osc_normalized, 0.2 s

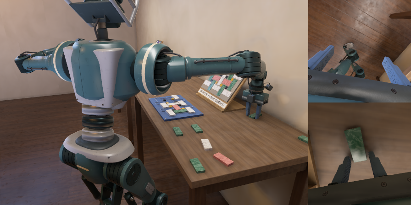R 500 -511 18, 0 0 -100, -43 -90 1, 41. L 293 411 152, 0 0 -100, 86 -50 0, 110. Base. Camera -614 -585 485, 81 47 -36, 49 -87 -3

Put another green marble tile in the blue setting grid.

[0.000, 0.000, 0.000, 0.000, 0.000, 0.000, 0.96, 0.000, 0.000, 0.000, 0.000, 0.000, 0.000, -1.00, 0.000, 0.000, 0.000]
